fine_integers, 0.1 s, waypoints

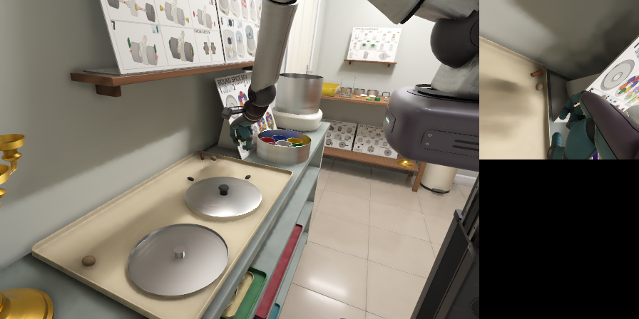R 544 -160 71, -9 -15 -98, 85 -53 0, 13, tips 17 27 107, 18 67 108, 7 43 74, -10 40 66, -21 39 59. Base. Camera 199 620 400, 38 -84 -40, -90 -43 4
54368,-15983,7051,26672,14761,-2333,1292,1715,2714,10656,1763,6703,10806,658,4311,7394,-1006,4029,6571,-2121,3934,5912,0,0,0

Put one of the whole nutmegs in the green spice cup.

62317,-14359,6303,24507,17816,-2225,1385,1758,2711,10648,1762,6727,10806,659,4312,7405,-1010,4046,6541,-2090,3932,5905,-11,5,2
